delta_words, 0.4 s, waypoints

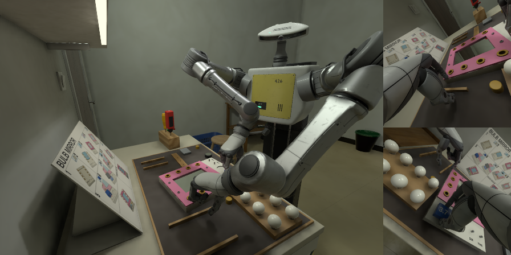R 147 380 614, 1 100 1, -83 1 -56, 18, tips 15 27 134, 17 73 135, 7 49 68, -11 46 60. L 17 377 432, -21 97 15, 79 26 -55, 27, tips 14 -21 134, 16 -81 135, 7 -47 81, -11 -43 71. Base. Camera 426, -1 29 96, 100 5 0

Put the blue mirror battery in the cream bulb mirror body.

R down 1 near 1 open 2t500498499i499502500m500499501r500499501 L right 0t500500500i500499500m499500500r500500501 B500500500
